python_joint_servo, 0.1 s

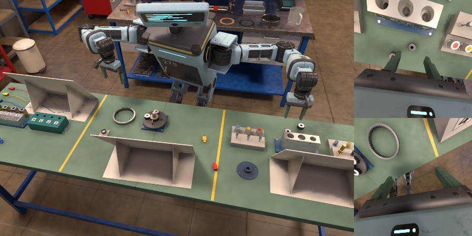R joints 127 61 -82 128 104 -100 68, 387 -258 176, 1 0 -100, 0 -100 0, 110. L joints 120 127 -83 104 91 -91 -8, 184 691 125, 14 4 -99, 26 -96 0, 60. Torso joints 406. Base. Camera 1221 633 1055, -60 -35 -72, -48 88 -3
right.servo_j([2.210, 1.063, -1.432, 2.231, 1.811, -1.739, 1.194])
right.gripper.move(0.110)
left.servo_j([2.091, 2.210, -1.456, 1.810, 1.596, -1.592, -0.134])
left.gripper.move(0.060)
torso.move(0.406)
base.move(0.000, 0.000, 0.000)

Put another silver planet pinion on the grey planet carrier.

right.servo_j([2.211, 1.063, -1.431, 2.231, 1.812, -1.740, 1.194])
left.servo_j([2.106, 2.221, -1.594, 1.791, 1.555, -1.467, -0.165])
